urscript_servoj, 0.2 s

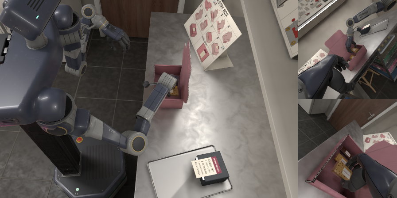R joints 5 54 -63 69 55 -62 -34, 532 96 72, 20 -7 -98, 16 99 -4, 40, tips 15 20 124, 21 75 125, 4 75 126, -13 71 121, -28 72 109. L joints 105 16 -42 132 77 -115 -42, 293 300 193, 21 -14 -97, -82 51 -25, 50, tips 15 -15 124, 21 -79 126, 4 -80 125, -12 -80 121, -28 -82 109. Torso joints 638. Base. Camera 315 -644 1130, 8 55 -83, 99 -12 2
servoj([0.0848, 0.9495, -1.0931, 1.2096, 0.9653, -1.0905, -0.5980]) # right
rq_move(148) # right
set_thumb([0.015, 0.020, 0.124]) # right
set_index([0.021, 0.075, 0.125]) # right
set_middle([0.004, 0.075, 0.126]) # right
set_ring([-0.013, 0.071, 0.121]) # right
set_little([-0.028, 0.072, 0.109]) # right
servoj([1.8296, 0.2768, -0.7246, 2.2988, 1.3424, -2.0138, -0.7318]) # left
rq_move(123) # left
set_thumb([0.015, -0.015, 0.124]) # left
set_index([0.021, -0.079, 0.126]) # left
set_middle([0.004, -0.080, 0.125]) # left
set_ring([-0.012, -0.080, 0.121]) # left
set_little([-0.028, -0.082, 0.109]) # left
set_torso([0.638])
set_base([0.000, 0.000, 0.0000])

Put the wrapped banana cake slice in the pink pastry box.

servoj([0.0838, 0.8970, -1.1030, 1.1651, 0.9455, -1.0242, -0.6448]) # right
rq_move(187) # right
set_thumb([0.015, 0.032, 0.122]) # right
set_index([0.021, 0.067, 0.124]) # right
set_middle([0.004, 0.071, 0.125]) # right
servoj([1.8299, 0.2761, -0.7246, 2.2979, 1.3422, -2.0140, -0.7330]) # left
rq_move(124) # left
set_middle([0.004, -0.079, 0.126]) # left
set_little([-0.027, -0.081, 0.109]) # left
set_base([0.000, 0.000, 0.0002])
